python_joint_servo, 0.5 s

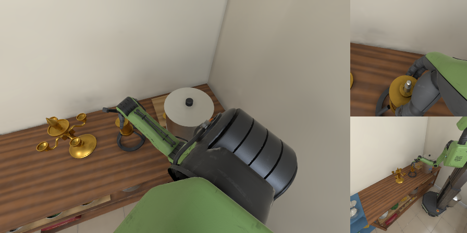R joints 14 7 96 -79 53, 566 -197 204, 13 38 -92, 70 -69 -19, 63, tips 15 7 125, 24 85 126, 6 85 125, -10 42 56. Torso joints 863. Base. Camera 94 -56 846, 35 -44 -83, -78 -63 0
arm.servo_j([0.248, 0.115, 1.677, -1.370, 0.932])
arm.gripper.move(0.063)
arm.move_thumb(0.015, 0.007, 0.125)
arm.move_index(0.024, 0.085, 0.126)
arm.move_middle(0.006, 0.085, 0.125)
arm.move_ring(-0.010, 0.042, 0.056)
torso.move(0.863)
base.move(0.000, 0.000, 0.000)

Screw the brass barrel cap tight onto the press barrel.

arm.servo_j([0.384, 0.073, 1.545, -1.475, 0.134])
arm.gripper.move(0.074)
arm.move_thumb(0.015, 0.001, 0.125)
arm.move_index(0.024, 0.090, 0.126)
arm.move_middle(0.006, 0.090, 0.125)
arm.move_ring(-0.010, 0.042, 0.057)
